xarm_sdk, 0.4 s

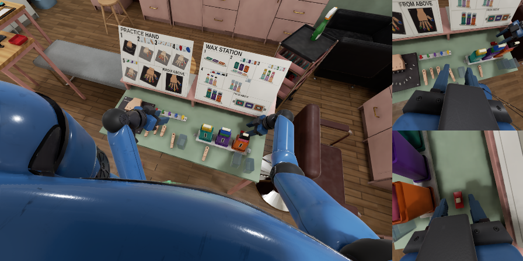R 590 -126 62, 2 50 -87, 100 -4 0, 52. L 396 270 302, 62 -25 -74, -37 -93 0, 40. Base. Camera 91 19 902, 43 14 -89, 31 -95 0
right.set_servo_cartesian([590.3, -126.2, 62.4, -179.9, -29.7, 87.8])
right.set_gripper_position(466)
left.set_servo_cartesian([396.2, 270.4, 302.0, 180.0, -42.2, -21.8])
left.set_gripper_position(360)
base.move(0.0, 0.0, 0.0)

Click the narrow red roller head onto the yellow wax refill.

right.set_servo_cartesian([591.0, -114.2, 20.3, -179.9, -29.7, 87.8])
right.set_gripper_position(104)
left.set_servo_cartesian([396.0, 270.5, 302.0, 180.0, -42.1, -21.8])
base.move(0.1, 0.0, 0.0)
